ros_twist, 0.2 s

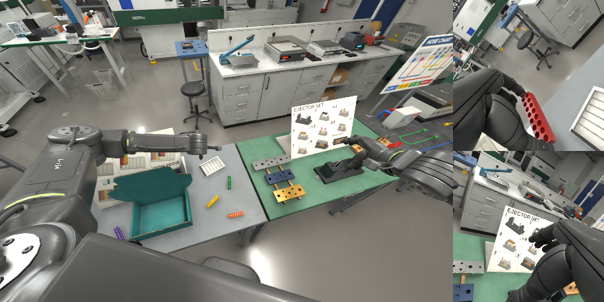R 498 -272 354, 29 22 -93, 96 -6 28, 81, tips 13 -10 103, 18 89 104, 3 90 105, -11 90 102, -24 88 86. L 536 243 190, 6 12 -99, -90 -42 -10, 47, tips 12 1 104, 12 -78 105, 5 -38 52, -9 -36 47, -18 -35 43. Base. Head 14 50. Camera 128 18 724, 62 15 -77, 24 -97 0

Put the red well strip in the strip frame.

right_twist: {linear: {x: 0.002, y: -0.001, z: -0.001}, angular: {x: 0.00, y: 0.00, z: 0.00}}
right_gripper: {position: 0.081}
right_thumb: {thumb_x: 0.000, thumb_y: 0.000, thumb_z: 0.000}
right_index: {index_x: 0.000, index_y: 0.000, index_z: 0.000}
right_middle: {middle_x: 0.000, middle_y: 0.000, middle_z: 0.000}
right_ring: {ring_x: 0.000, ring_y: 0.000, ring_z: 0.000}
right_little: {little_x: 0.000, little_y: 0.000, little_z: 0.000}
left_twist: {linear: {x: 0.045, y: -0.028, z: -0.174}, angular: {x: 0.22, y: 0.34, z: 0.53}}
left_gripper: {position: 0.032}
left_thumb: {thumb_x: 0.000, thumb_y: 0.000, thumb_z: 0.000}
left_index: {index_x: 0.000, index_y: 0.000, index_z: 0.000}
left_middle: {middle_x: 0.000, middle_y: 0.000, middle_z: 0.000}
left_ring: {ring_x: 0.000, ring_y: 0.000, ring_z: 0.000}
left_little: {little_x: 0.000, little_y: 0.000, little_z: 0.000}
cmd_vel: {linear: {x: 0.000, y: 0.000}, angular: {z: 0.00}}
head: {pan: 0.00, tilt: 0.00}
